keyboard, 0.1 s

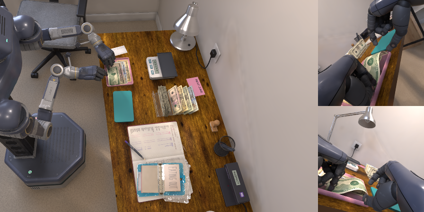R -127 1254 841, 68 72 16, 73 -68 -3, 14, tips 15 26 125, 15 67 125, 6 44 74, -10 40 66, -21 39 60. L -108 1302 931, 29 91 -31, -63 43 65, 0, tips 21 -44 80, 17 -49 125, 6 -43 75, -10 -41 66, -22 -39 60. Base. Camera 1317, 13 87 47, 99 -14 0

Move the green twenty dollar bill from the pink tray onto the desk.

R> d3 f1 x1 L> s1
